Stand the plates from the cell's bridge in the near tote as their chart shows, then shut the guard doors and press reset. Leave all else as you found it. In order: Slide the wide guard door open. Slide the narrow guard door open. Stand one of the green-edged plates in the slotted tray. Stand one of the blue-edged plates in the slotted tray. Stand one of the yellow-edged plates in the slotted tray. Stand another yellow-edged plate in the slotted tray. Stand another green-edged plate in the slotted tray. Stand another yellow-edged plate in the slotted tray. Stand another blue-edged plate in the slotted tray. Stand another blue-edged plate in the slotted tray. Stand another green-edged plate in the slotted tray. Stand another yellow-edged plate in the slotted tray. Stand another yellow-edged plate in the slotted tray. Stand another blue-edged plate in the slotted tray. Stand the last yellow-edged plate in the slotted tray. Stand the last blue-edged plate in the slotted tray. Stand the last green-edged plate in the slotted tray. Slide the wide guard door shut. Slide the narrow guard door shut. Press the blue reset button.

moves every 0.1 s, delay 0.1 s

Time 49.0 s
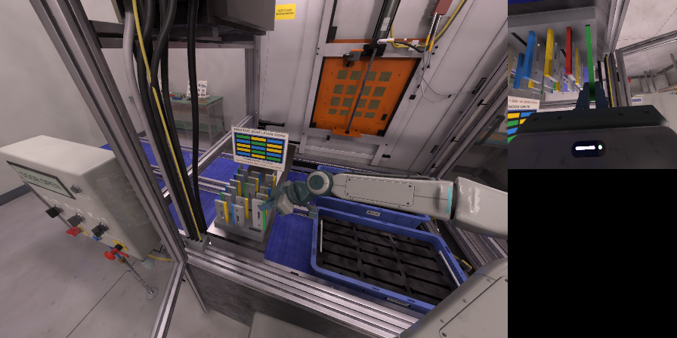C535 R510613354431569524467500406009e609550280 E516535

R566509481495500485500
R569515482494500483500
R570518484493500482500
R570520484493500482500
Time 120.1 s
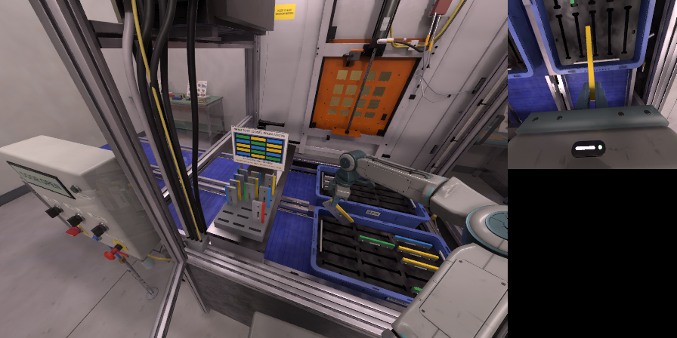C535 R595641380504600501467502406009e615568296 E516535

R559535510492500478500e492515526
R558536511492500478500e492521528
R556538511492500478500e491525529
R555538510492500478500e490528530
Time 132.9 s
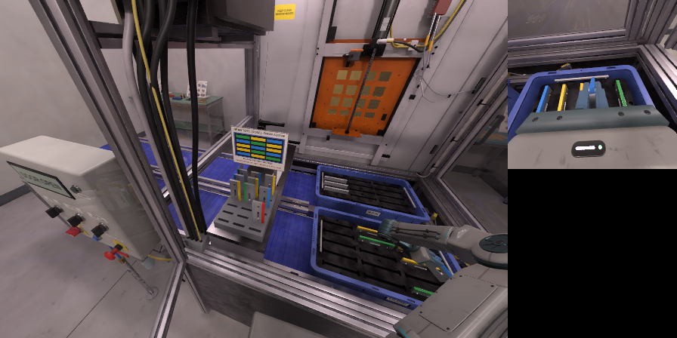C535 R683671333583548470466500406010e627580288 E516535

R480517507506500517500e506500486
R479520507507500520500
R479522507507499521500
R480522507507499521500
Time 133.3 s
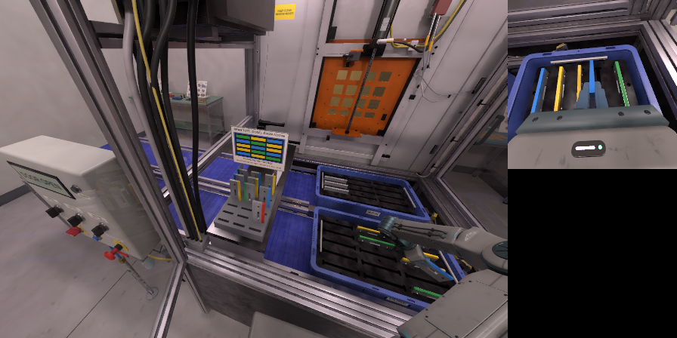C535 R676676335572565475467500406009e629580285 E516535

R478527508508500523500
R480529506508500524500e513514479
R485525503506501520500
R489519503505501516500
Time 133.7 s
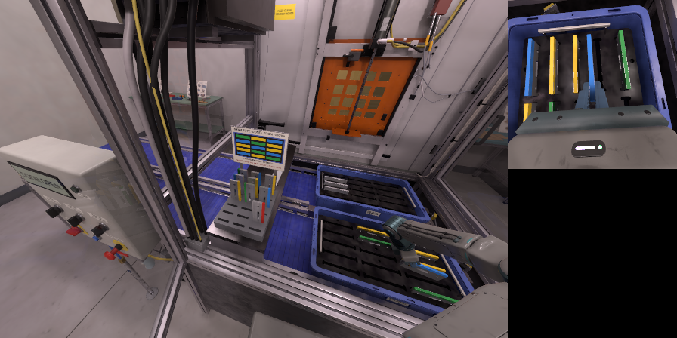C535 R668685338552583482467500405008e632582279 E516535

R493512502
R498505500
R507500496498500496500
R515497491496500488500
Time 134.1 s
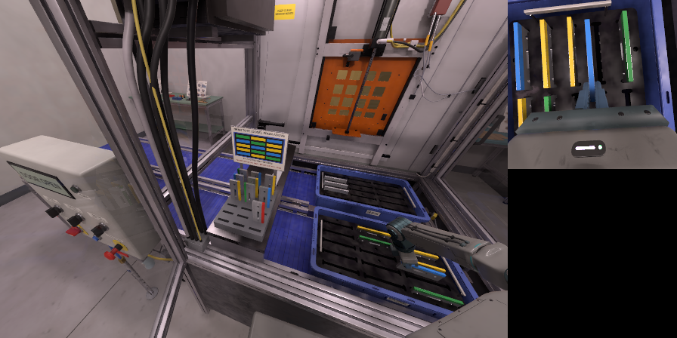C535 R666688339544588485467500406009e634586276 E516535

R517496488496500487500
R512497488497500492500e500499500
R507499490498500496500
hold
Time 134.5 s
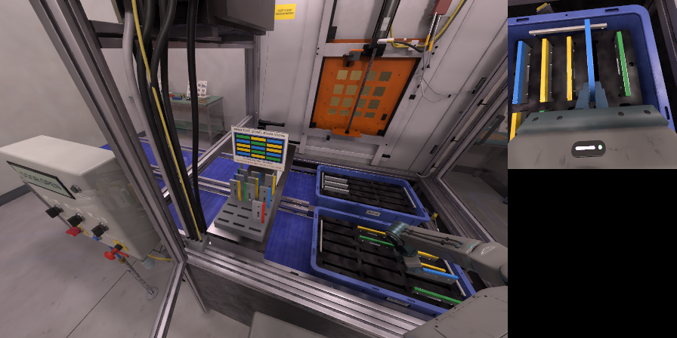C535 R672688334556581480467500406009e633585278 E516535

R500499499
R500498500500500499500
hold
hold
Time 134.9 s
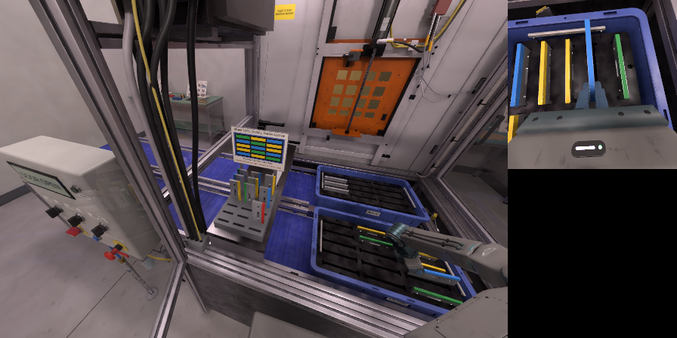C535 R673688333557580480467500406009e633585277 E516535

hold
R500499496500500500500
R499499493501500501500
R499502495
R499505499
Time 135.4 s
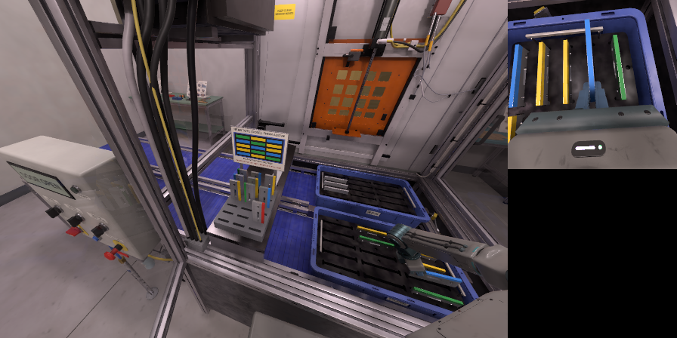C535 R672688331556581481467500406009e633584276 E516535

R498507501
R497505501
R498505500500500501500
R500508500501500503500
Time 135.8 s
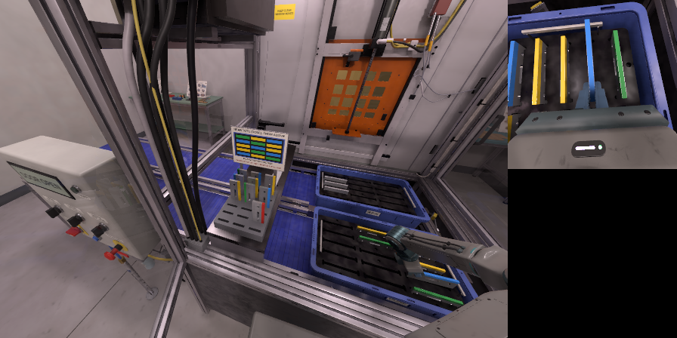C535 R672691331555581481467500406009e634586276 E516535

R502512499501500504500
R502514499501500504500e505511494
R501509499501500503500
hold
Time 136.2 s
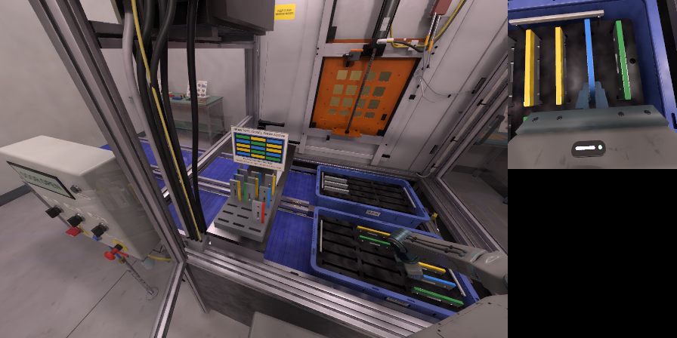C535 R672696331550584482467500406009e635589275 E516535

hold
hold
R500500500500500500518
hold
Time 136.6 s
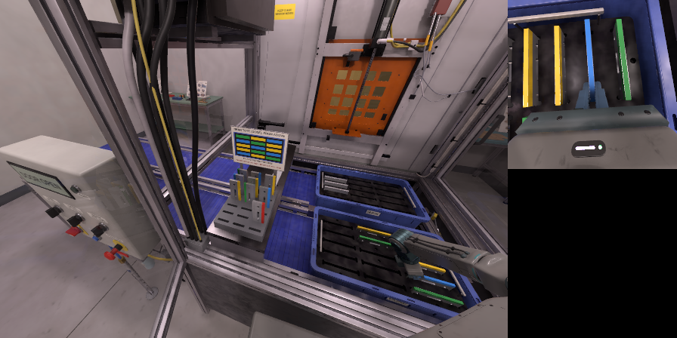C535 R672696331550585483467500406012e635589274 E516535

hold
hold
R499497501
R495480502500500501500
R487462505501500502500e492472492
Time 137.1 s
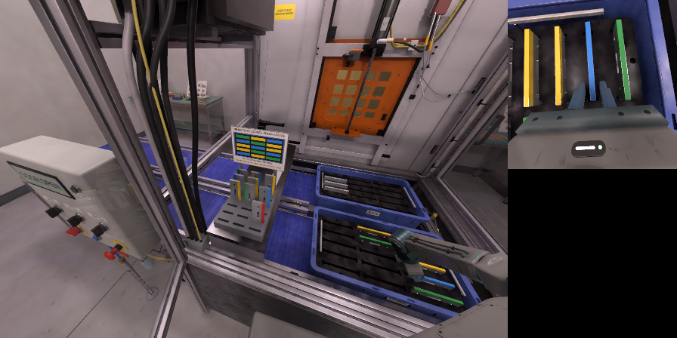C535 R672695331550585483467500406027e635589274 E516535

R471455510503501507500e491469489
R457458515504501513500e491473488
R448462520505500516500e491476489
R444464521506500517500e492481491
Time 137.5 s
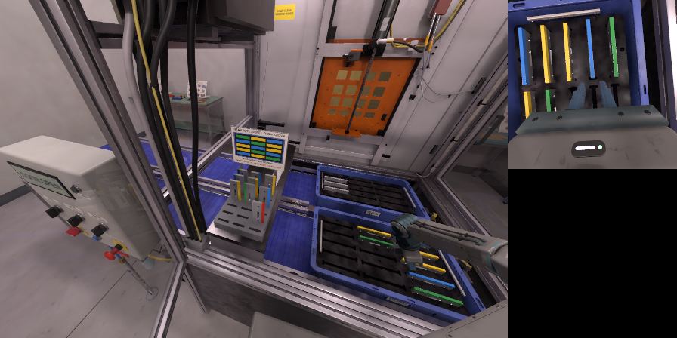C535 R659676336539591486467500406027e632577271 E516535

R443465521506500518500e494485492
R443465521506500518500e495489494
R442465521506500518500e496492496
R441466522506500518500e497494498
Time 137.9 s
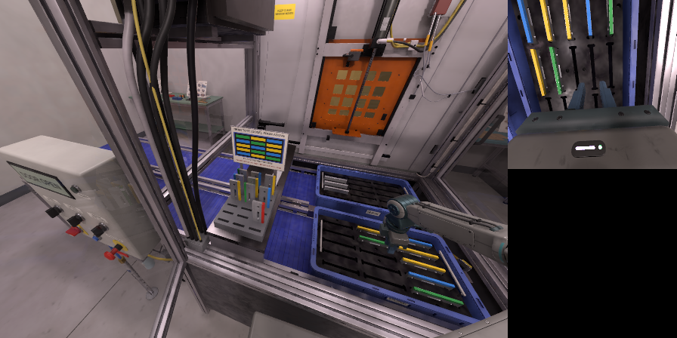C535 R635661345516599495467500406027e628570267 E516535

R441466522506500517500e498497501
R441467522506501517500e499500504
R440468523505501517500e500502506
R440468523506500517500e500503510
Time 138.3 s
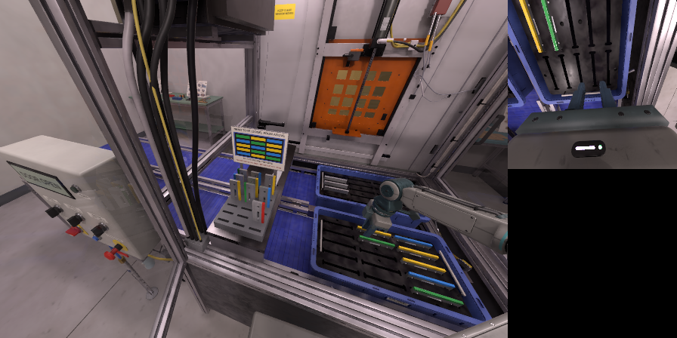C535 R610647354492600503466500406027e627568267 E516535

R439469524506500517500e500504511
R439470523506500517500e500506514
R438470523506500517500e500507517
R438471523506500517500
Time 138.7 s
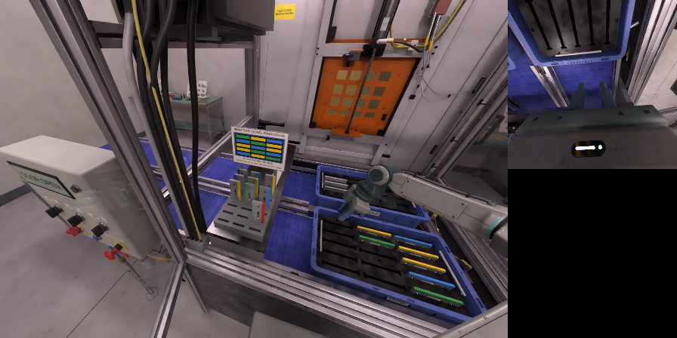C535 R585634363469595511467500406027e627569272 E516535

R438472523506500517500
R438472523505500516500
R438472524505500516500e495509526
R438472524506500516500e494511527
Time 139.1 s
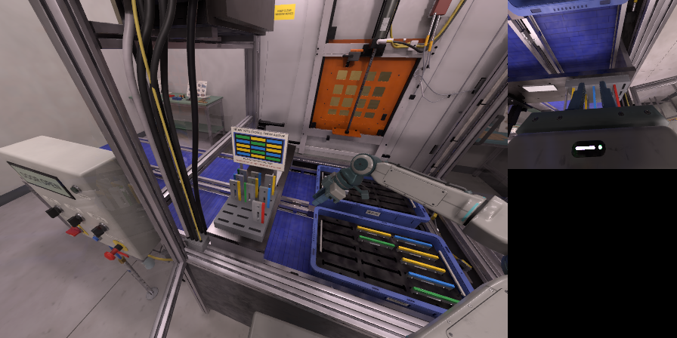C535 R556620374446582519467500406027e625572284 E516535

R438474523506501516500e492511528
R438477523506501515500
R438488522505500513500
R442500521504500510500
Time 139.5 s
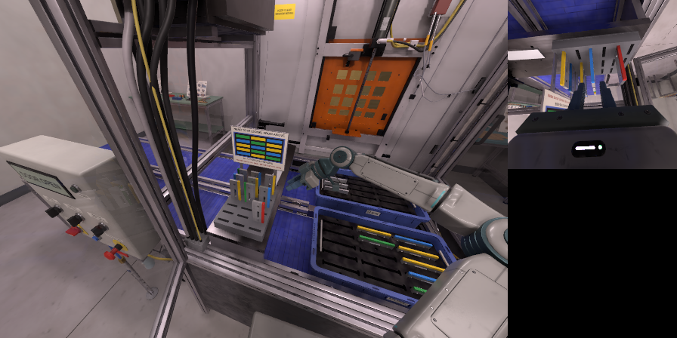C535 R533611382432569524466500406027e621574293 E516535

R457511516
R474516510501500502500
R488513505501500501500
R495507502
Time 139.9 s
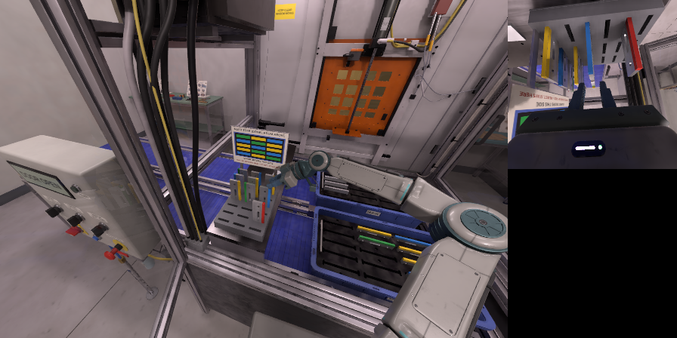C535 R517615388427564525467500406027e615576304 E516535

hold
hold
hold
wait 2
R500512500
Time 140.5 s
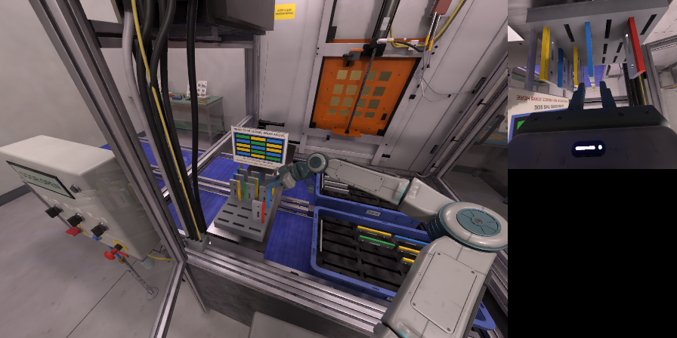C535 R516616388427563526467500406027e615577305 E516535

R500524501
R500528501
R500524501e504514505
R500514500e503510503
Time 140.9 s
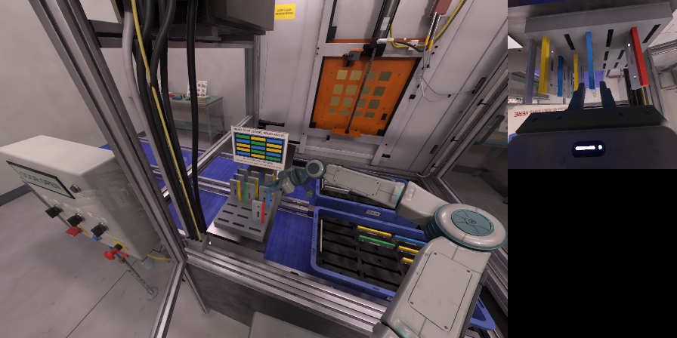C535 R516624389427563526467500406027e615580307 E516535

R500505500500500500473
hold
hold
hold
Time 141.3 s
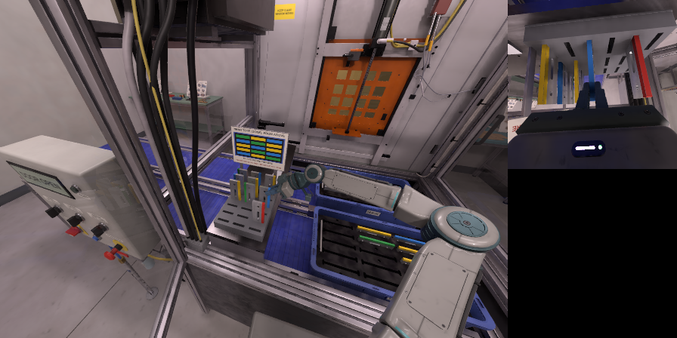C535 R516628389427563526467500406009e616583308 E516535

R500498500
R500487500
R501475500
R501465499
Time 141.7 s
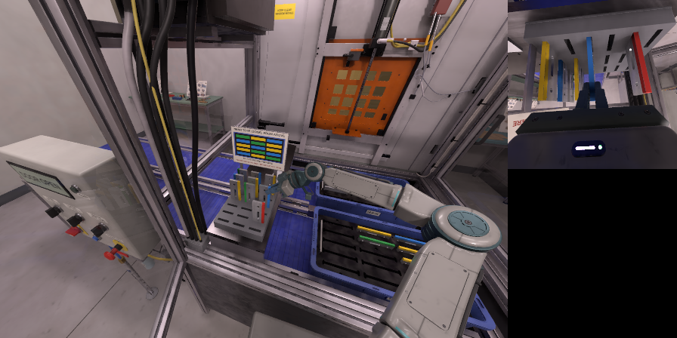C535 R516624389427564526467500406009e616582307 E516535

R504463498500500500500
R521475493498500495500
R541492487496500489500
R557505483494500483500e507482475
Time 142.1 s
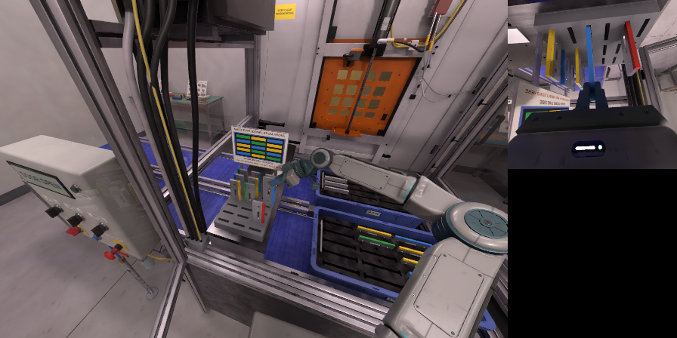C535 R522613387431568525467500406009e615575303 E516535

R564514482493500480500
R566521483492500479500
R566525484492500478500
R566527485492500477500e496485488
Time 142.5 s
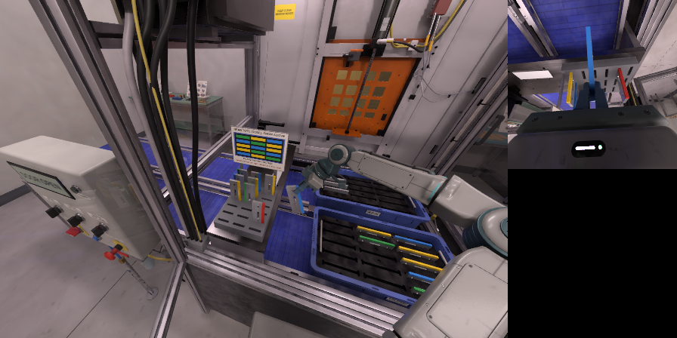C535 R548620380453587517466500406009e617567293 E516535

R566529486492500476500e495488492
R565530486492500476500e494490495
R565531486492500477500
R564533486492500477500
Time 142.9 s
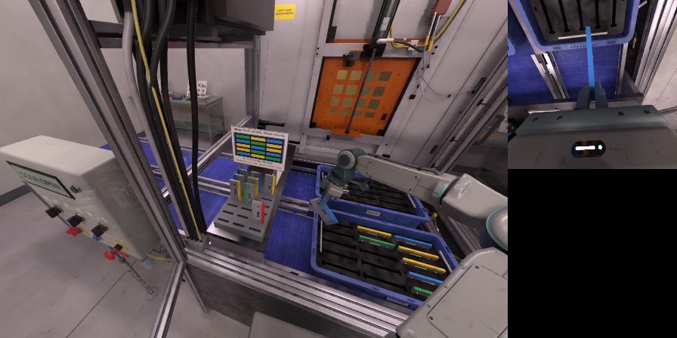C535 R575632374484599506466500406009e615562289 E516535

R562535487491500476500
R560537488491500476500e494501512
R558538488492500476500e497507515
R557541488492500476500e497511519
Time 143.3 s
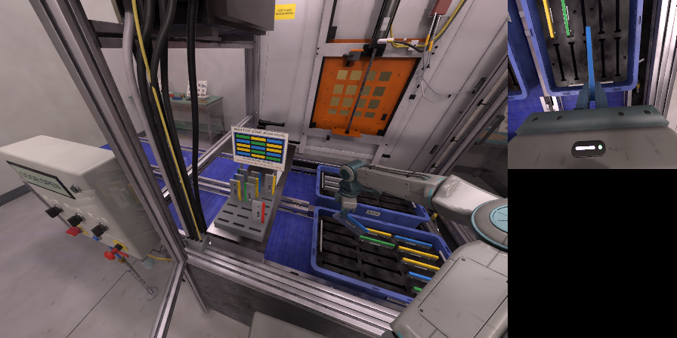C535 R601647369517598494466500406009e613560291 E516535

R555542489492499476500e497515523
R553542491492499476500e498521526
R552542491492500476500e499527528
R546545491493500479500
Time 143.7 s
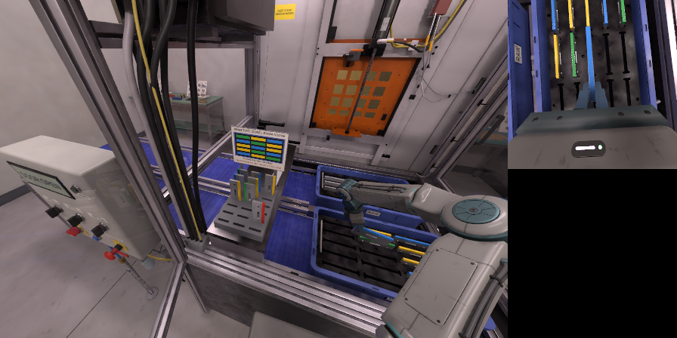C535 R624665364549586483467500406009e612567300 E516535

R537546493494499484500
R523540495497499490500
R510531497
R503519499e503516506
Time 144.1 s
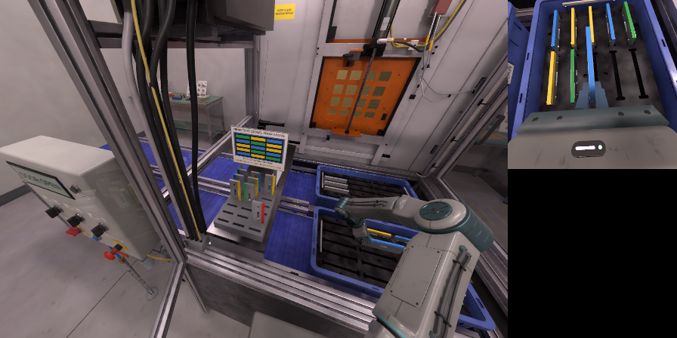C535 R637682361564574478467500406009e612579310 E516535

R501509500
hold
R500500499499500499500
hold
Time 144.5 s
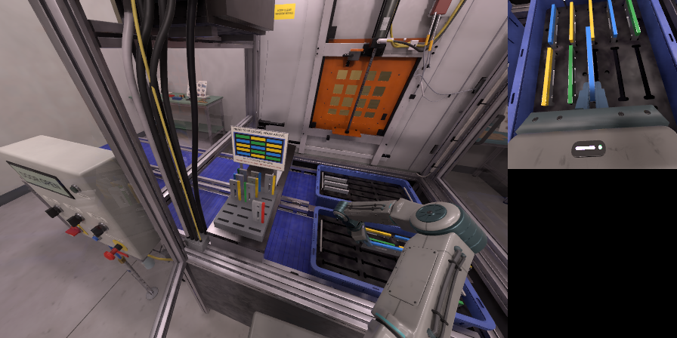C535 R637686361564574478467500406009e613583311 E516535

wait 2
R500499500
hold
R500501498
R499505494
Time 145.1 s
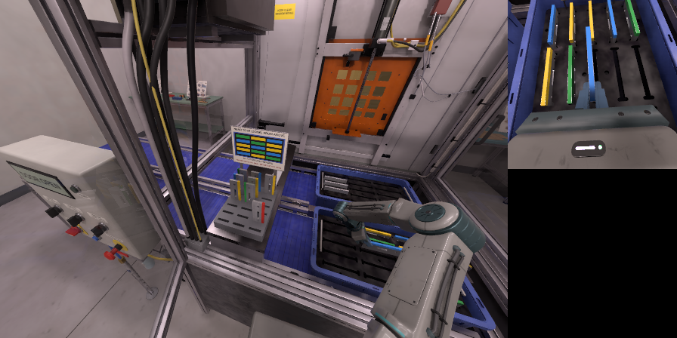C535 R637686361564573477467500406009e613583311 E516535

R499508493
R499509496500500500500
R499507499
R497505501500500499500
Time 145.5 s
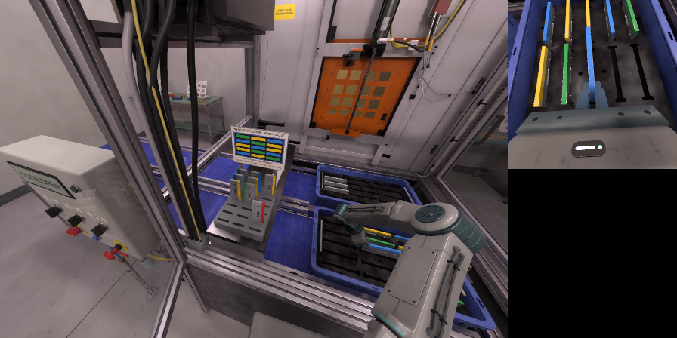C535 R637689359564573477467500406009e614584311 E516535

R496505501500500500500
R498507501501500502500
R501510500501500504500
R502513499502500505500
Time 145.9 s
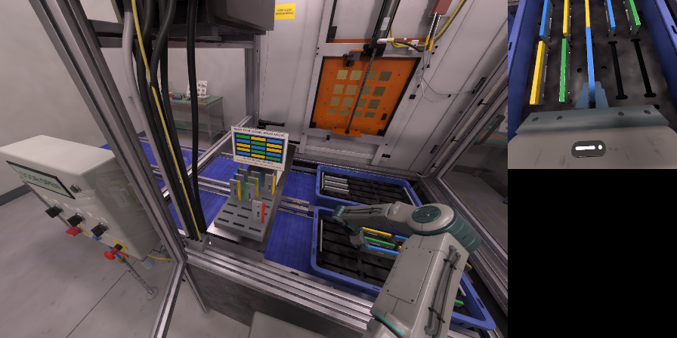C535 R636692359563574478467500406009e614586312 E516535

R502512499502500504500e508508495
hold
hold
hold
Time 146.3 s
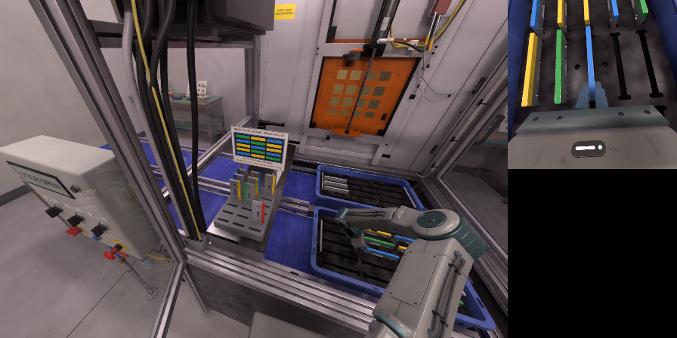C535 R637696359559578479467500406009e616589310 E516535

R500500500500500500518
hold
hold
hold
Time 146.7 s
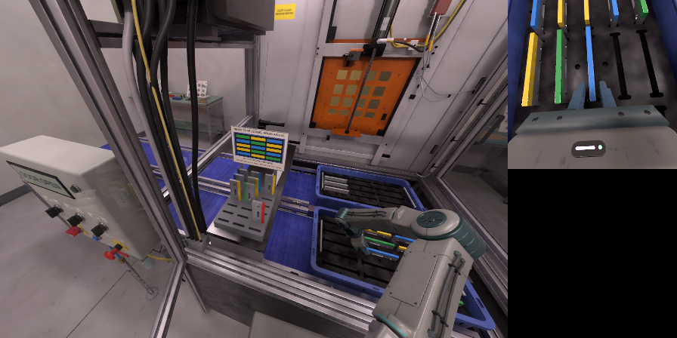C535 R637696359559578479467500406027e616589310 E516535

R497488500501501500500
R492467502502504500500
R481451504507512501500e493468490
R466448506514524502500e491467490
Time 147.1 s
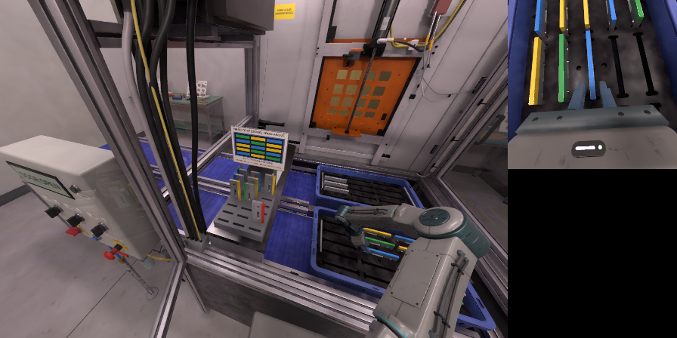C535 R635690360559578479465502406027e615584309 E516535

R456450507520534502500e488468491
R450451509523538502500e485468492
R448452510523540502500e484469491
R448452511523541502500e482469492
